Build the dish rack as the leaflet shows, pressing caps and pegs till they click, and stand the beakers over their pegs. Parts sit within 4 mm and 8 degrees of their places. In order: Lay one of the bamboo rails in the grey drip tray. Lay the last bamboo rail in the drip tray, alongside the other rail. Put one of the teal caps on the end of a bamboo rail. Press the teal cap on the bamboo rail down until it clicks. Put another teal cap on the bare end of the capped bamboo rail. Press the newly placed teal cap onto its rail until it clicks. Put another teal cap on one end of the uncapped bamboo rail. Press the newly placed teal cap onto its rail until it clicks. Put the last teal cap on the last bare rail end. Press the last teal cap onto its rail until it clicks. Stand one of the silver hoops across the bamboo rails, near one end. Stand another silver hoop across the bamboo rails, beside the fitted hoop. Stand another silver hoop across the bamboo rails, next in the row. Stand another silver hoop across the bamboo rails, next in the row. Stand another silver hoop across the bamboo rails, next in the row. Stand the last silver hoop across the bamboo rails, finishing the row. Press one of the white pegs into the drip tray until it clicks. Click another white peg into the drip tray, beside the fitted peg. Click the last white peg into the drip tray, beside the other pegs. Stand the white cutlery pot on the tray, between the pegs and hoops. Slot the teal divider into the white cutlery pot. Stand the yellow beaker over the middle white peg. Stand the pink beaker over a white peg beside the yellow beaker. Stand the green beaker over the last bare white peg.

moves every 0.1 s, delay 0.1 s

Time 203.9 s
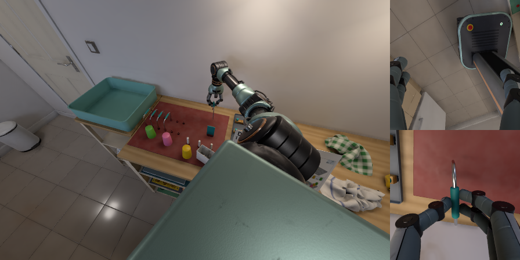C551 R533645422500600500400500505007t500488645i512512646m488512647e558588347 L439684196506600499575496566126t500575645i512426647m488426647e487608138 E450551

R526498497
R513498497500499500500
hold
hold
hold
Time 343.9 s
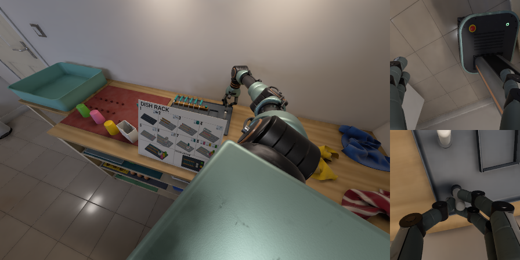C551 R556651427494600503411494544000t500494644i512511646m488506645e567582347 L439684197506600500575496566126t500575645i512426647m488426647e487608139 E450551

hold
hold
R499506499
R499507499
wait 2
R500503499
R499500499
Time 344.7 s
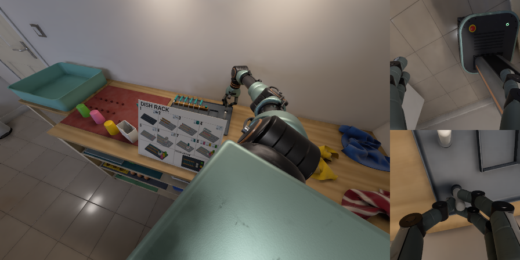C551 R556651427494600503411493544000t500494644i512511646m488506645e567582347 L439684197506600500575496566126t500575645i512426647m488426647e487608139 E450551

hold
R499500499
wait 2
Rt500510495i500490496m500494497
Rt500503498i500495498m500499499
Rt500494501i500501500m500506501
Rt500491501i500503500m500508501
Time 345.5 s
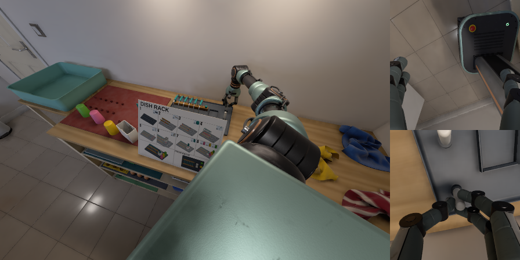C551 R556650426494600502411494544000t500493644i512512646m488507645e568582346 L439684196506600499575496566126t500575645i512426647m488426647e487608139 E450551

Rt500491502m500509502
Rt500494501i500502501m500509502
Rt500498500i500501501m500509502
Rm500509503
Rm500509503
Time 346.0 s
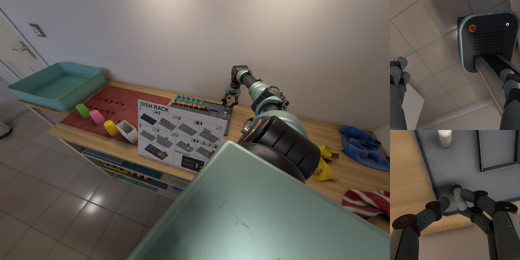C551 R556651426494600502411494544012t500484646i512516647m488511645e568582346 L439684196506600499575496566126t500575645i512426647m488426647e487608139 E450551

Rm500506501
Ri500499500m500499499
Rm500496499
hold
Rt500505500i500494499m500494499
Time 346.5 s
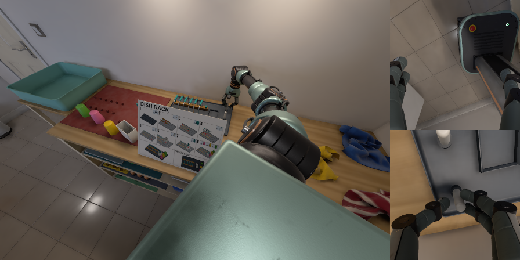C551 R556651426494600502411494544015t500484645i512515647m488518647e568582346 L439684196506600499575496566126t500575645i512426647m488426647e487608138 E450551

Rm500494499
Ri500494500m500495500
Rt500505500i500501500m500495500
Rt500501500i500499500m500501500
Ri500499499m500500499
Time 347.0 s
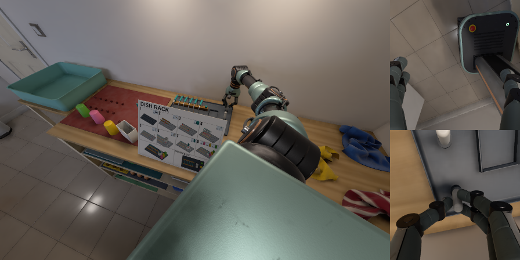C551 R556651426494600502411494544005t500489646i512512647m488512647e568582346 L439684196506600499575496566126t500575645i512426647m488426647e487608138 E450551

Ri500498499
R500499499
hold
hold
R500496499
R500493499
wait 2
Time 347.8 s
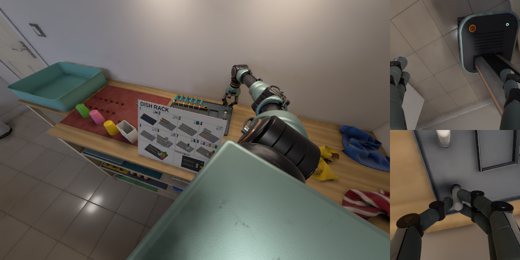C551 R556650426494600502411494544006t500489646i512511646m488512646e568581346 L439684196506600499575496566126t500575645i512426647m488426647e487608138 E450551

R500498498
hold
R500498499
hold
hold
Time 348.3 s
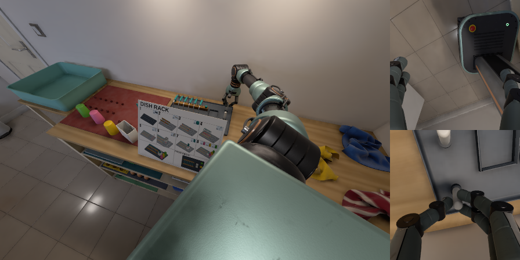C551 R556649426494600502411494544006t500489646i512511646m488512646e568581346 L439684196506600499575496566126t500575645i512426647m488426647e487608138 E450551

Ri500499500
Ri500499500
Rt500499500i500501500m500501500
Rt500497500i500502500m500503500
Rt500496500i500504500m500504500
Rt500495500i500505500m500505500
Rt500496500m500502500
Rt500497500
hold
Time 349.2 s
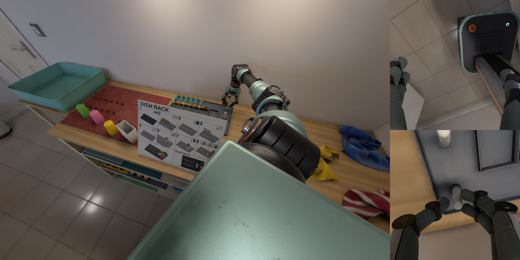C551 R556649426494600502411494544015t500484646i512515647m488517646e568581346 L439684196506600499575496566126t500575645i512426647m488426647e487608138 E450551

hold
R500489499t500496500i500504500m500504500
R500477499t500488500i500512500m500512500
R499467499t500480500i500520500m500520500
R495462499500499500500t500476500i500524500m500524501
R486456501500497500500
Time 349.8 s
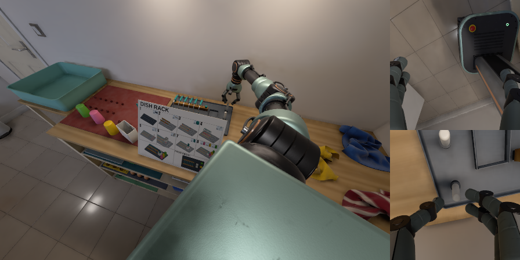C551 R556642426494600502411494544036t500473646i512526647m488526646e571577346 L439684196506600499575496566126t500575645i512426647m488426647e487608138 E450551

R475455504500494500500m500511500
R464461507500492500500
R455470508500490500500i500502500
R449477507500489500500
R448483505501488500500
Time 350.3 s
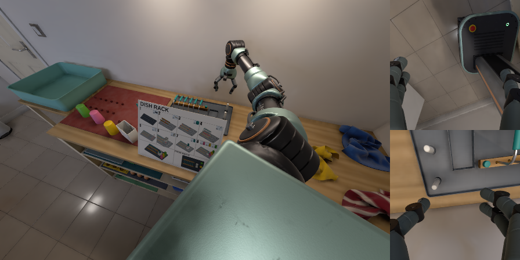C551 R541621429494600502406494533071t500455646i512543647m488544647e561576351 L439684196506600499575496566126t500575645i512426647m488426647e487608139 E450551

R446488503501487499500
R446491501501487499500
R444494500501487500500
R446497498501487499500
R446498495501486499500
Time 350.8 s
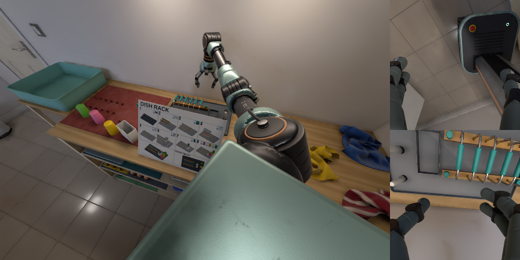C551 R513616431494600501401494510072t500455646i512544647m488544647e536577356 L439684196506600499575496566126t500575645i512426647m488426647e487608139 E450551

R445498492501486500500
R446498489500486500500
R447498487500486499500
R447499484501485499500
R446499481501485500500
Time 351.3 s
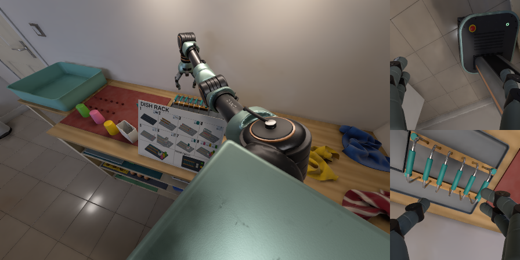C551 R487615428495600500401495487072t500455646i512544647m488544647e515574355 L440684196506600499575496566126t500575645i512426647m488426647e488608138 E450551

R448499479501486500500
R449498476501486500500
R452498473500485499500
R452498471500485499500
R454499469500486500500
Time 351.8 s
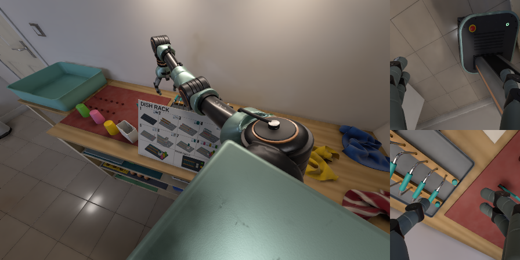C551 R456615417496600500409497458072t500455646i512544647m488544647e498572349 L440684196506600499575496566126t500575645i512426647m488426647e488608138 E450551

R456499467501486500500
R458499465501486499500
R460499463500486499500
R461498460500487500500
R463499460500487500500
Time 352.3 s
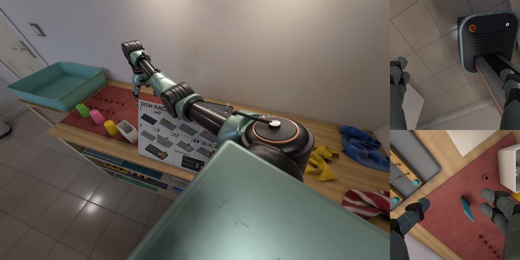C551 R434616401498600500421498438072t500455646i512544647m488544647e485573340 L440684196506600499575496566126t500575645i512426647m488426647e488608138 E450551

R463501457500487499500
R466504457500487499500
R468509456500488499500
R471516458500489499500
R475525463500490500500
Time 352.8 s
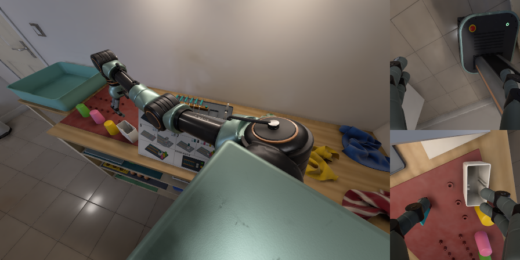C551 R413618377500600500440500420072t500455646i512544647m488544647e474576328 L440684196506600499575496566126t500575645i512426647m488426647e488608139 E450551

R482531471500492500500
R490530482
R497523492500498500500
R501512498
hold
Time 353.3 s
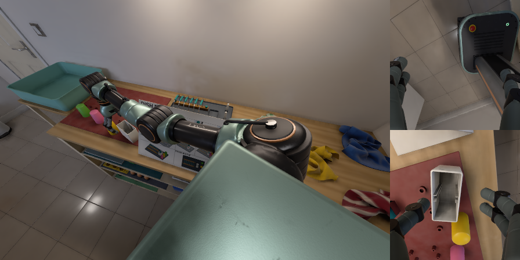C551 R404632365501600500450500413072t500455646i512544647m488544647e470580320 L440684196506600500575496566126t500575645i512426647m488426647e488608139 E450551

hold
hold
hold
R502499500
hold
R503499500
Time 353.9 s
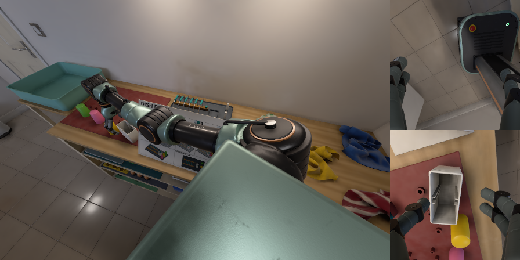C551 R404633364500600500450500413072t500455646i512544647m488544647e470581320 L440684196506600500575496566126t500575645i512426647m488426647e488608139 E450551

R502499500
hold
hold
B503503497
B512511489
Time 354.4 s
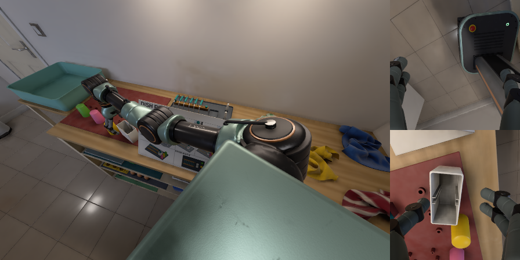C551 R405633365500600500450500413072t500455646i512544647m488544647e470581320 L440684196506600500575496566126t500575645i512426647m488426647e488608139 E450551

B524521478
B534530469
B538534466
B536533467
B530527472
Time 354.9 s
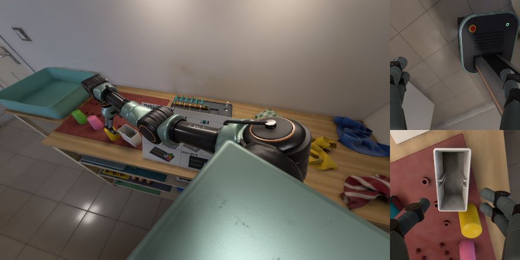C551 R405633365500600500450500413072t500455646i512544647m488544647e473581320 L440685196506600499575495566126t500575645i512426647m488426647e492608139 E450551

B519517482
hold
hold
hold
R502499499
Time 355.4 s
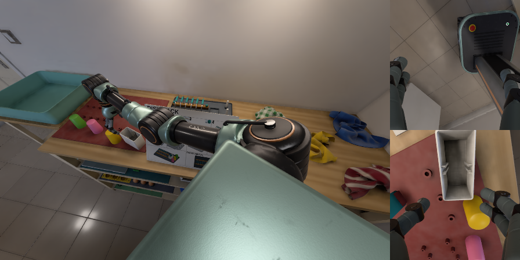C551 R405633364500600500450500413072t500455646i512544647m488544647e470582320 L440684196506600499575496566126t500575645i512426647m488426647e488608138 E450551

R497501499500500500500
hold
hold
hold
hold
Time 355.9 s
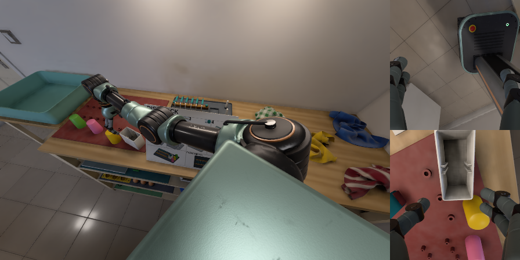C551 R405633365500600500450500413072t500455646i512544647m488544647e471581320 L440684196507600500575495566126t500575645i512426647m488426647e488608139 E450551

hold
R507504495
R513510491
R518515487
R519516486
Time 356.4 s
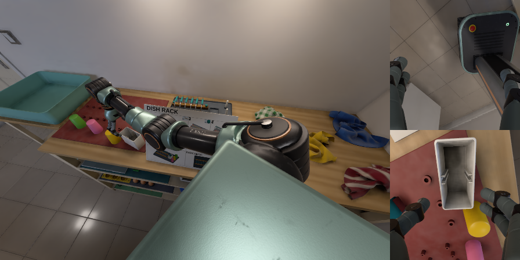C551 R408636362500600500450500413072t500455646i512544647m488544647e473588318 L440684196506600500575496566126t500575645i512426647m488426647e488608139 E450551

R515519489
R507518495
R502516499
R501512500
hold
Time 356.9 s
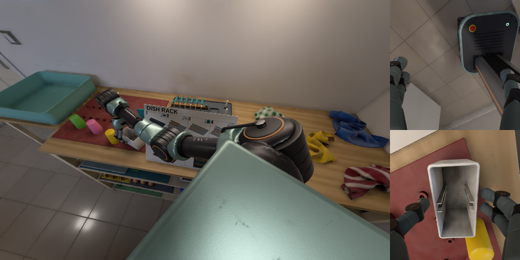C551 R413645359500600500450500413072t500455646i512544647m488544647e477598314 L440684196506600500575496566126t500575645i512426647m488426647e488608139 E450551

hold
hold
Rt500505500i500495500m500495500
hold
Rm500495500
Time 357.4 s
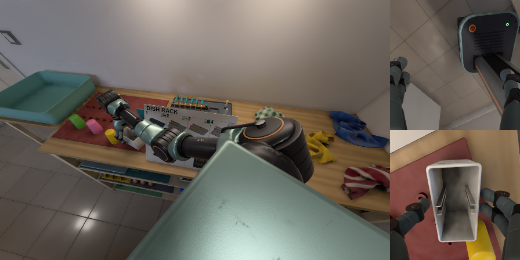C551 R413646359500600500450500413068t500457646i512542647m488542647e477599314 L440684196506600500575496566126t500575645i512426647m488426647e488608139 E450551

Rt500505500i500495500m500495500
Rt500505500i500495500m500495500
Rt500505500i500495500m500495500
Rt500505500i500495500m500495500
Rt500505500i500495500m500495500
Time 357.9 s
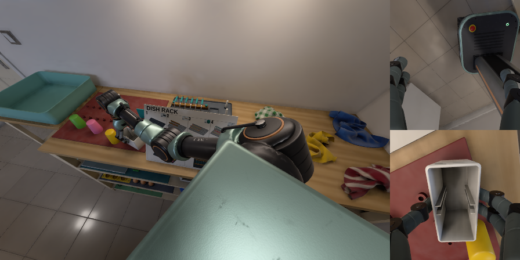C551 R413646359500600500450500413054t500464646i512535647m488535647e477599314 L440684196506600500575496566126t500575645i512426647m488426647e488608139 E450551

R501500500t500503499i500498499m500498499
Rt500508498i500494499m500494499
Rt500514497i500489498m500490498
Rt500516496i500487498m500488498
Ri500486498m500487498
Rt500516496
Rm500486498
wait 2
R501490500
R501481500
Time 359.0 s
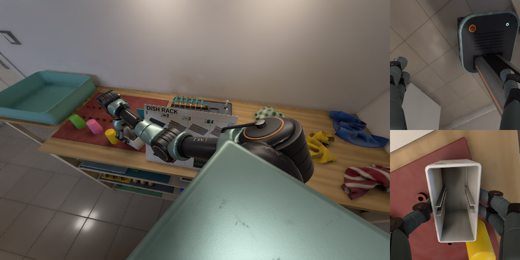C551 R413646359500600500450500413051t500466645i512534647m488534647e477599314 L440684196506600500575496566126t500575645i512426647m488426647e488608139 E450551

R501469502500501501500
R503462505501502501500
R506455514501505501500
R509453524501509502500
R513456535502513503500
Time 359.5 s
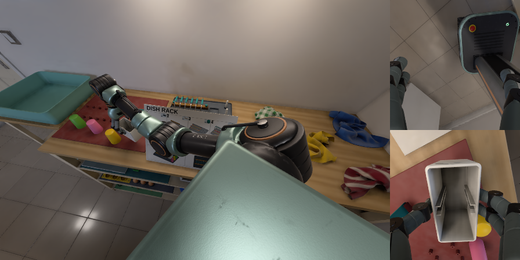C551 R414628363498600501446500416051t500466645i512534647m488534647e476595317 L440684196506600500575495566126t500575645i512426647m488426647e488608139 E450551

R517466541501515502500
R521474545500517500500
R524480546499519499500
R527487544498520499500
R530491542498520499500
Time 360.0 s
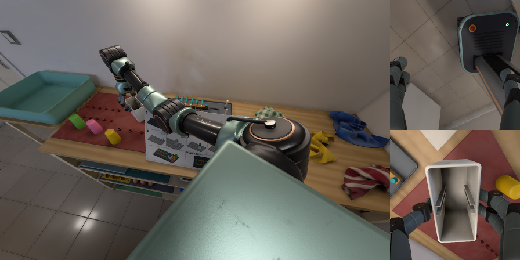C551 R424613386498600502422500437051t500466645i512534647m488534647e479582331 L440684196506600500575496566126t500575645i512426647m488426647e488608138 E450551

R533495538499519499500
R536497536500519499500
R539498534500519500500
R541498530500519500500
R545498528500519500500
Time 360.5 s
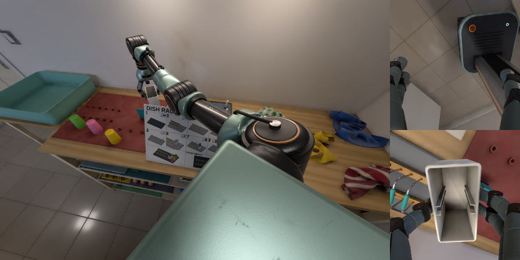C551 R442612406500600500405500468051t500466645i512534647m488534647e488572343 L440684196506600499575496566126t500575645i512426647m488426647e488608138 E450551

R547499525501519500500
R548499521501519500500
R547499518500518500500
R537498513500513500500
R526498507500509500500
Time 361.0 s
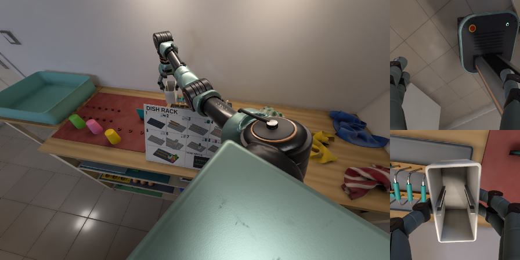C551 R466612418499600500400499502051t500466645i512534647m488534647e503575350 L440684196506600499575496566126t500575645i512426647m488426647e487608138 E450551

R514498502500505500500
hold
hold
hold
hold
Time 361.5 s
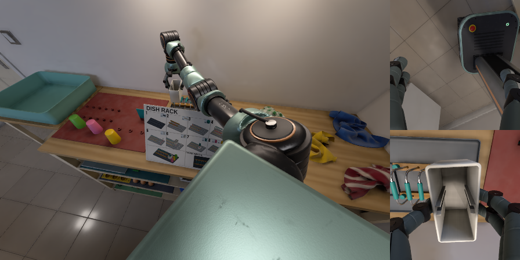C551 R472612420499600500400499508051t500466645i512534647m488534647e507576352 L440684196506600499575496566126t500575645i512426647m488426647e488608138 E450551

hold
R500498498
hold
R499499498
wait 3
B494497505
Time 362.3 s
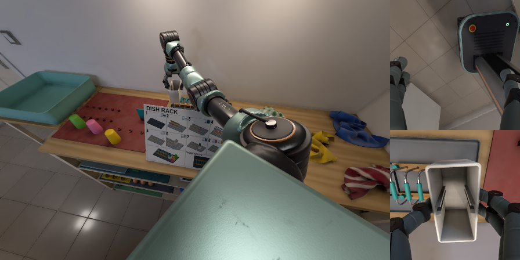C551 R471612420500600500400500508051t500466645i512534647m488534647e507576352 L440684196506600499575496566126t500575645i512426647m488426647e488608138 E450551

B484491512
B472483521
B461477528
B453471535
B448468538
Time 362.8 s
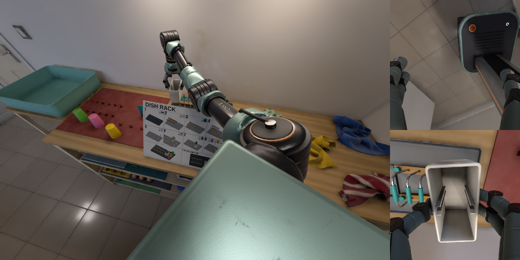C551 R472612419500600500400500508051t500466645i512534647m488534647e508576352 L441684196507600499575495566126t500575645i512426647m488426647e485607138 E450551

B446467540
B446467541
B450469539
B455472535
B462477529
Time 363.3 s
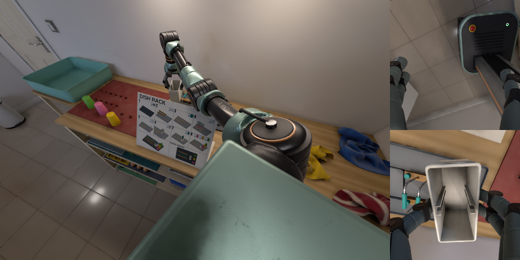C551 R471612420499600500400499508051t500466645i512534647m488534647e505576353 L439684196506600500575496566126t500575645i512426647m488426647e483608140 E450551

B473484520
B484491512
hold
hold
hold
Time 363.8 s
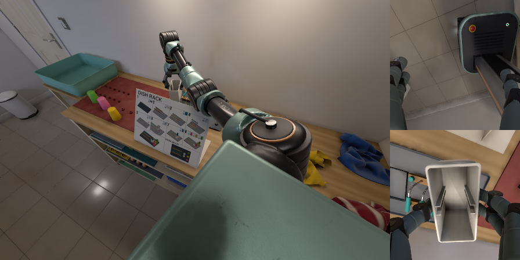C551 R471612420499600501400499508051t500466645i512534647m488534647e506576352 L439684196506600500575496566126t500575645i512426647m488426647e486608138 E450551

hold
R504497498
hold
hold
hold
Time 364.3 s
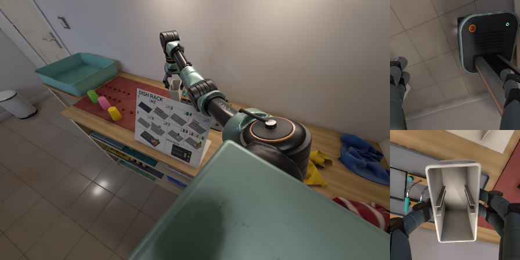C551 R471612420499600500400499508051t500466645i512534647m488534647e507576352 L440684196506600499575496566126t500575645i512426647m488426647e487608138 E450551

hold
hold
R509498506500502500500
R519498514500503500500
R531498521500505500500
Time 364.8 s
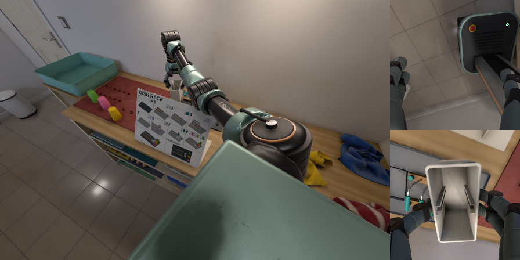C551 R474612422500600500400500510051t500466645i512534647m488534647e508575352 L440684196506600499575496566126t500575645i512426647m488426647e488608138 E450551

R540498525500507500500
R548498523500509500500
R551499516501509500500
R554501507501510500500
R554503498500510500500
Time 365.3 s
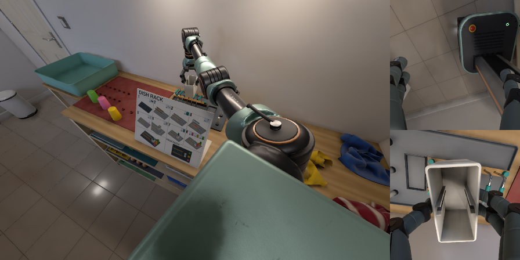C551 R496612433500600500403499524051t500466645i512534647m488534647e517567357 L440684196506600499575496566126t500575645i512426647m488426647e488608138 E450551

R552510489500510500500
R549518482500509499500
R541528478500507499500
R531535479500505500500
R521542483499503500500
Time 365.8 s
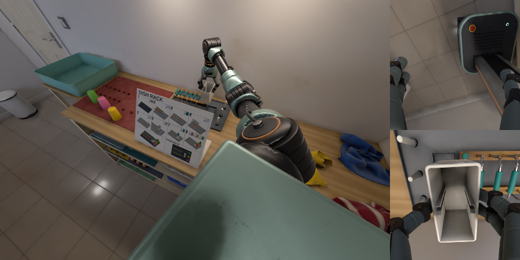C551 R521623426501600501408500539051t500466645i512534647m488534647e543582354 L439684196506600499575496566126t500575645i512426647m488426647e487608138 E450551

R512543489499502501500
R505537493t500515497i500486497m500486497
R502524497
R501511498
hold
